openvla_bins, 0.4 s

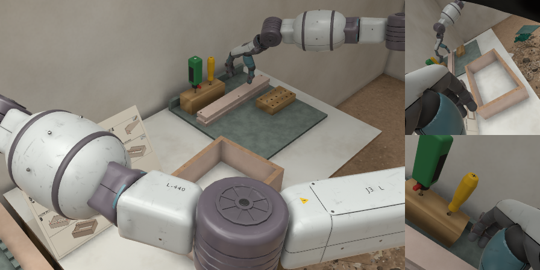R 155 -241 1791, 1 79 62, -74 -41 53, 68, tips 21 14 153, 34 102 154, 9 102 154. L -254 101 934, -1 77 63, -59 51 -63, 51, tips 21 -22 153, 30 -93 155, 6 -93 155. Base. Camera 1078, 0 -77 -63

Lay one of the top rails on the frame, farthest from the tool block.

129 139 138 129 131 129 146 128 128 128 128 128 128 128 128 128 128 128 128 128 128 128 109 128 128 128 128 128 128 128 128 128 128 128 128
